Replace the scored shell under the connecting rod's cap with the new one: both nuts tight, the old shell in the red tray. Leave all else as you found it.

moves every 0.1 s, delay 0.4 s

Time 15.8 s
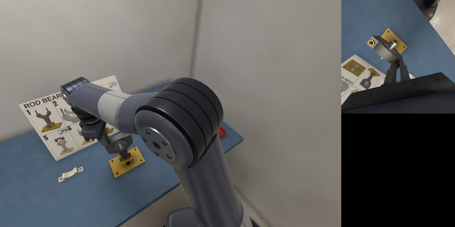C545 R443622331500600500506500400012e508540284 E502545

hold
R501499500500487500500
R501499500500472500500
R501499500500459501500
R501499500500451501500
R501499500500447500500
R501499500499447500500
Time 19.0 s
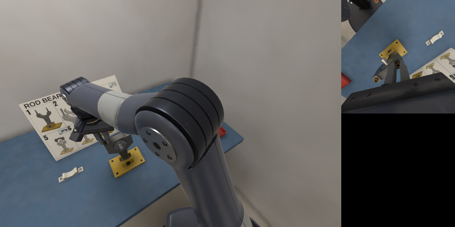C545 R443622331500600500404500471012e508540284 E502545

R501500499500502500500
R501500499500513500500
R501499500500527500500
R501499500501540500500
R502499500501549500500
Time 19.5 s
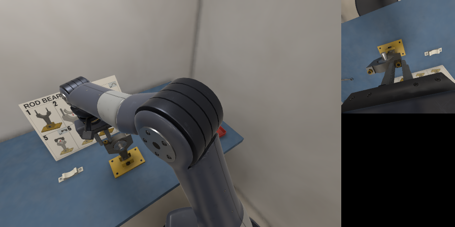C545 R442622331500600500416500445021e508540284 E502545

R501499499501552500500
R501499499500553500500
R501500499500554500500
R501500500501553500500
R501499500501553500500
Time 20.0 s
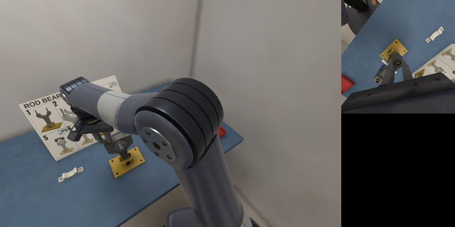C545 R443622331500600500400500498021e508540284 E502545

R501499499500553500500
R501499500500553500500
R501499500500553500500
R501499500500553500500
R502500499500553499500
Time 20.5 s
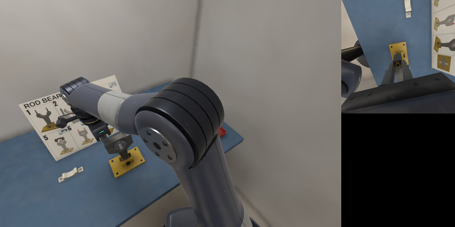C545 R442622331500600501444499583021e508540284 E502545

R501500499500554499500
R501499499501553500500
R501499500501554500500
R501499500501553500500
R501500500500553500500
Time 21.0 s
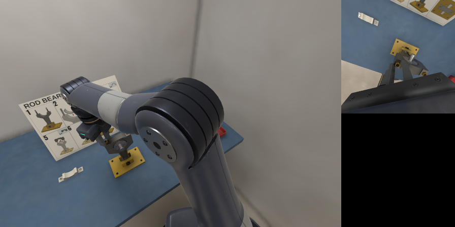C545 R443622331500600500539500592021e508540284 E502545

R501499499500553500500
R501499500501553500500
R501499500501554500500
R501500499500553500500
R501500499500554500500
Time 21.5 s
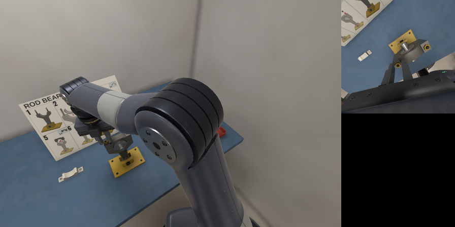C545 R443622331500600500599500517021e508540284 E502545

R501499500501553500500
R501499500501551500500
R501499499500541500500
R501499499500531500488
R501499500500517500500
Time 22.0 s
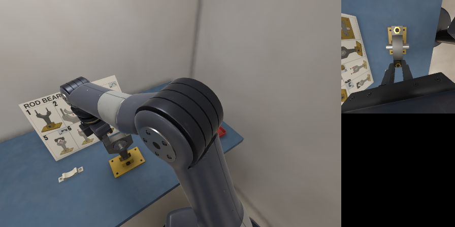C545 R442622331500600500568500427021e508540284 E502545

R501500500500507500500
hold
hold
R501500500501500500496
hold
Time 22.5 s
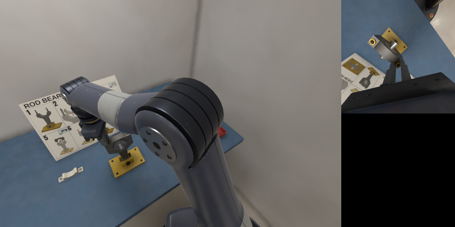C545 R443622331500600500507500400013e508540284 E502545

hold
R501500500500486500500
R501500500500472500500
R501500500499460500500
R501500500499451500500
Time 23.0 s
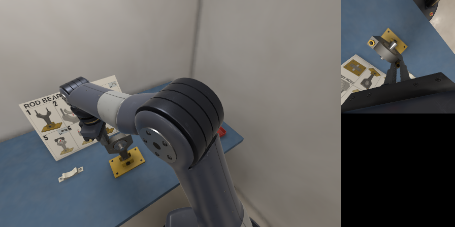C545 R442622331500600500505500400012e508540284 E502545

R501500500499447501500
R501500500499447501500
R501500500500447500500
R501499500500447500500
R502499500499446500500
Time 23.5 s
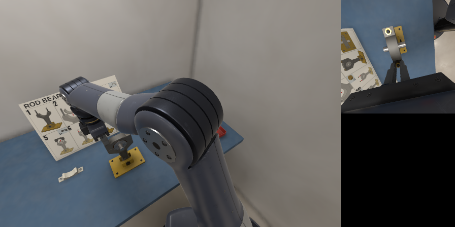C545 R442622331500600500566500425012e508540284 E502545

R502499500499446500500
R502500500500447500500
R502500500500446500500
R502500500500447500500
R502500500499447500500
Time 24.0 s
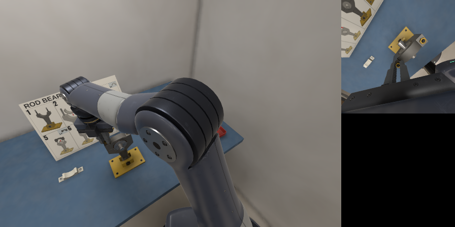C545 R442622331500600500599500514012e508540284 E502545

R502500500499447500500
R502499500500446500500
R502499500500446500500
R502499500500448500500
R502499500500446500500
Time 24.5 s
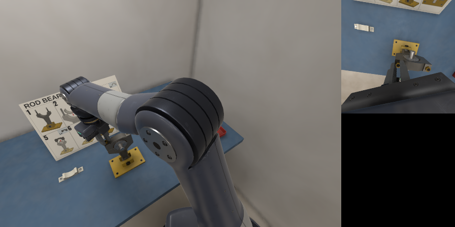C545 R442622331500600500542500591012e508540284 E502545

R502499500500446500500
R502499501500447500500
R502499501500447500500
R502499501500447500500
R502499501500447500500
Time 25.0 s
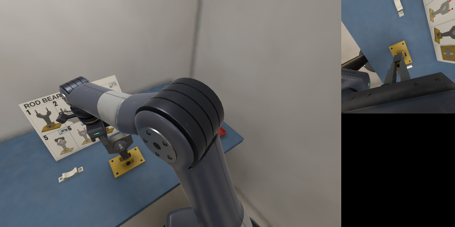C545 R442622331500600500446500584012e508540284 E502545

R502499501500446500500
R502499501500448500500
R502500501500459500500
R502500501500470500510
R502500501500483500509
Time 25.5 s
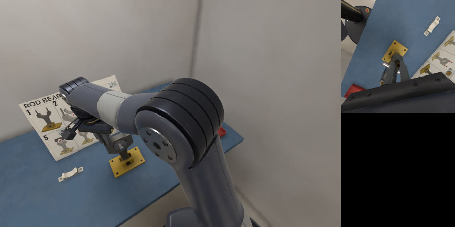C545 R442621331500600500400500500012e509540284 E502545

R501499500
hold
R501499499500502500500
R501499500500513500500
R501499500500527500500
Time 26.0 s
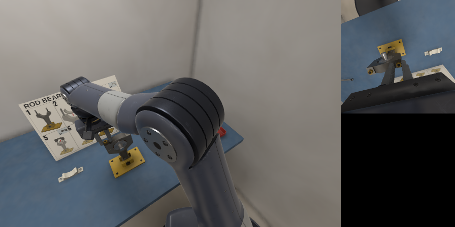C545 R443622332500600500416500445021e509540284 E502545

R501500499500540500500
R501500499501548500500
R501499500501552500500
R501499500500553500500
R501499500500553500500
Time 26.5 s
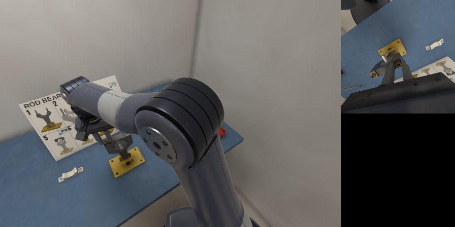C545 R443621331500600500405500470021e508540284 E502545

R501499499500553499500
R501499499501554499500
R501500500501553500500
R501500500501553500500
R501499500500553500500
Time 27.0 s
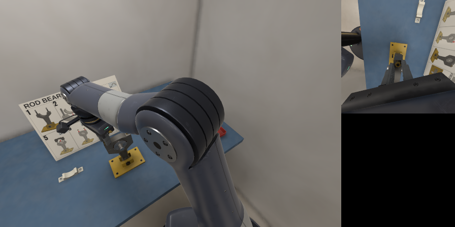C545 R443621332500600500422500563021e509540284 E502545

R501499499500553500500
R501499499500554500500
R501499499501554500500
R501500500501553500500
R501500500500552500500
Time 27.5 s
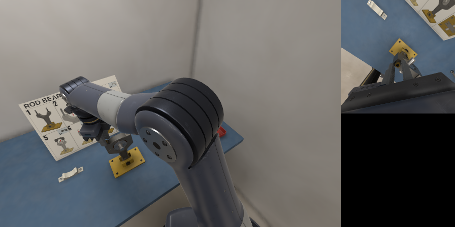C545 R443621332500600500509500600021e508540284 E502545

R501499500500554500500
R501499499501553500500
R501499499501553500500
R501499499500554500500
R501499500500553500500
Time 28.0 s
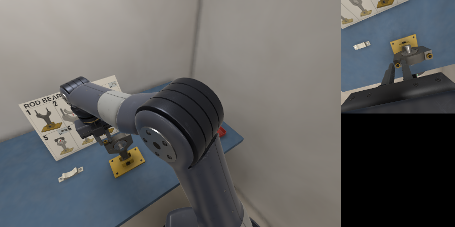C545 R443622332500600500589500546021e508540284 E502545

R501500500500552500500
R501500500501553500500
R501499500501554500500
R501499499500551500500
R501499499500542500500
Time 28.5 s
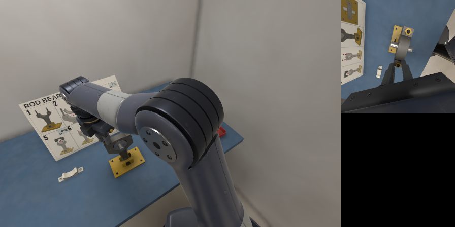C545 R442621331500600500587500450021e508540284 E502545

R501500500501530500488
R501499500501517500500
R502499499500507500500
hold
R501499500
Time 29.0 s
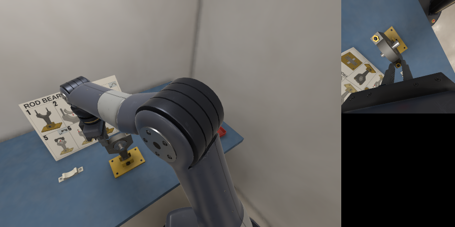C545 R442622331500600500516500401021e508540284 E502545

R501499500500500500496
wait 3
R501499500500487500500
R501499500500472500500
R501499500500459500500
R501499500499452500500
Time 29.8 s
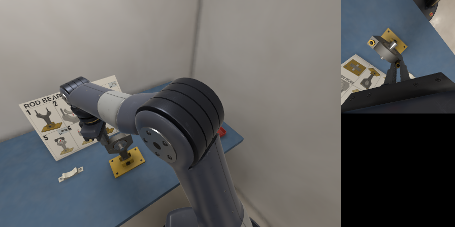C545 R443622331500600500505500400012e508540284 E502545

R501499500499447500500
R501499500499447501500
R501499500500447501500
R501499500500446501500
R502499500500446500500
